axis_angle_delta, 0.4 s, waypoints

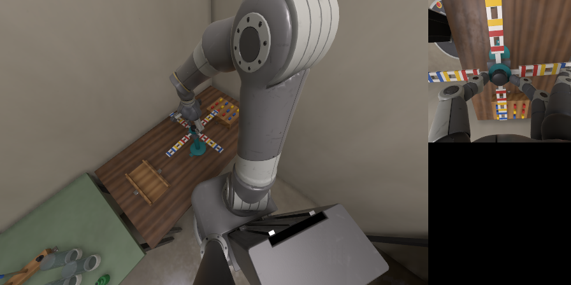R 469 72 255, 0 0 -100, 93 37 0, 43, tips 0 -34 176, 30 122 159, 0 32 178, -30 122 159. Base. Camera 2 133 868, 47 -18 -86, -36 -93 0

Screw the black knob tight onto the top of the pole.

position: 0.0 0.0 0.0; rotation: 0.00 0.00 1.00 46.3; gripper: 4.3; thumb: 0.0 0.0 0.0; index: 0.0 0.4 -0.4; middle: 0.0 0.0 0.0; ring: 0.0 0.4 -0.3
base: 0.1 0.0 0.0
